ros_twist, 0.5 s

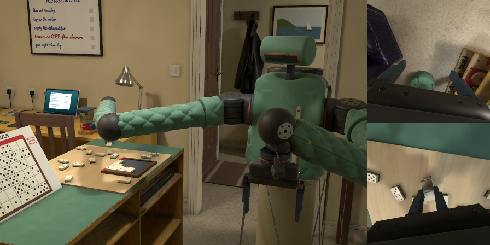R -15 -952 75, 0 -1 -100, -40 92 -1, 26. L 874 54 242, 0 0 -100, 0 -100 0, 110. Base. Camera 1747 163 652, -91 -35 -22, -36 93 1

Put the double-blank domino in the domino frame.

right_twist: {linear: {x: 0.163, y: 0.224, z: -0.005}, angular: {x: 0.00, y: 0.00, z: -0.55}}
right_gripper: {position: 0.018}
left_twist: {linear: {x: 0.000, y: 0.000, z: 0.000}, angular: {x: 0.00, y: 0.00, z: 0.00}}
left_gripper: {position: 0.110}
cmd_vel: {linear: {x: 0.000, y: 0.000}, angular: {z: 0.000}}
